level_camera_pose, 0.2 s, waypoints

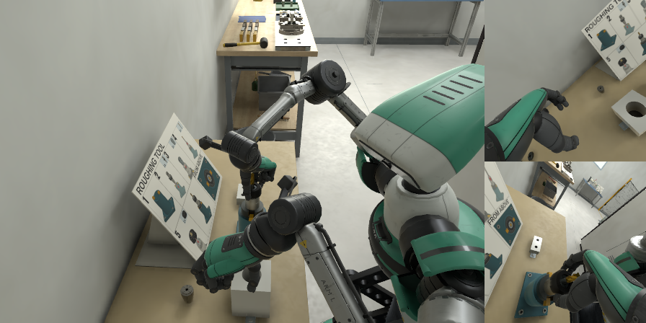R 20 604 763, -1 100 0, 46 1 89, 43, tips 15 16 125, 24 74 125, 6 73 125, -10 40 58, -21 40 53. L -30 536 410, 0 100 -1, 98 0 -20, 61, tips 15 -9 124, 24 -84 125, 7 -85 125, -10 -40 66, -21 -39 59. Base. Camera 1652, -1 56 83, 100 2 0
R505651441499600500546501589043t500500500i500500500m500500500r500500500l500500500 L492634353500600499598500480061t500500500i500500500m500500500r500500500l500500500 B500500500

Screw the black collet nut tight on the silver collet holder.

R505651441500600500582501557028t502520496i499492499m501492498r500501498l500501499 Ll501500500
